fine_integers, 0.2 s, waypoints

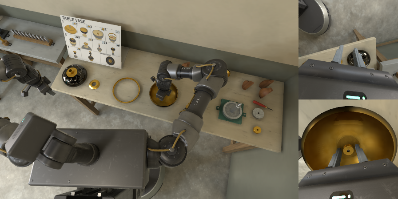R 444 -246 48, 0 0 -100, 88 -48 0, 43. L 417 415 182, 0 0 -100, 71 71 0, 31. Base. Camera 22 -217 1098, 35 5 -93, 2 -100 -5
44394,-24633,4803,-26986,-16070,-22,4297,41735,41488,18166,12027,29013,33,3062,0,0,0

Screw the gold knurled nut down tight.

44408,-24631,4784,-17244,-26237,-21,4297,41740,41489,18198,12063,28958,-49,3062,-36,0,7
